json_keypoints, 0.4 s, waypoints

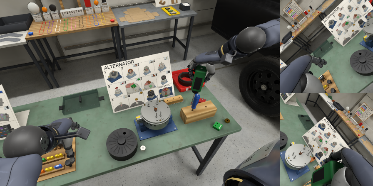R 436 -115 371, 1 4 -100, 96 28 2, 35, tips 2 23 123, 22 69 125, 6 76 126, -13 67 122, -28 68 109. L 460 400 322, 0 0 -100, -94 34 0, 96, tips 15 12 123, 24 -106 124, 6 -106 125, -10 -40 66, -22 -39 59. Base. Camera 119 323 804, 62 -33 -71, -51 -86 -4
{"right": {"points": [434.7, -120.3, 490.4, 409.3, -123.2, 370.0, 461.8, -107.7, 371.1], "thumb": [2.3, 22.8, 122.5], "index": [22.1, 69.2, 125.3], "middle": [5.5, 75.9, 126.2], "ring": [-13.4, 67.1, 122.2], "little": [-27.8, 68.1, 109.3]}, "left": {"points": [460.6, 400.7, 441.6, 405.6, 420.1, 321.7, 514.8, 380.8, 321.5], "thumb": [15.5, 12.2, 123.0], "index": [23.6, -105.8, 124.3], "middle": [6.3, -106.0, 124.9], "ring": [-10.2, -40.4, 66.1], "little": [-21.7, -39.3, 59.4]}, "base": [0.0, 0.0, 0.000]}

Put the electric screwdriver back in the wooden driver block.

{"right": {"points": [444.9, -213.5, 514.8, 428.0, -206.4, 394.5, 467.3, -212.8, 395.2], "thumb": [11.7, 60.6, 108.1], "index": [20.0, 48.4, 117.9], "middle": [4.1, 60.0, 121.0], "ring": [-12.3, 62.1, 120.6], "little": [-27.7, 68.0, 109.3]}, "left": {"points": [460.2, 400.4, 442.0, 405.2, 419.8, 322.1, 514.4, 380.6, 321.8], "thumb": [15.7, 11.4, 123.4], "index": [23.5, -105.6, 123.9], "middle": [6.2, -106.9, 124.7], "ring": [-10.3, -40.4, 65.4], "little": [-21.2, -38.7, 58.6]}, "base": [-0.2, 0.0, 0.000]}
